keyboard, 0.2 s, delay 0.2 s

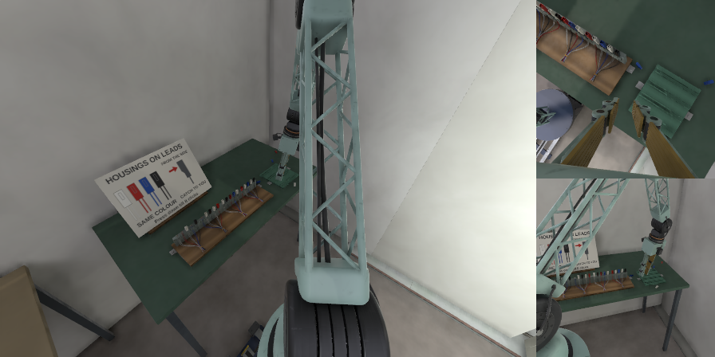R 64 708 877, -20 98 -2, 26 8 96, 34. Camera 820, 0 64 76, 100 0 0

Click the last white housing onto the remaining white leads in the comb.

> d30 f16 w11 i2 q3 j6
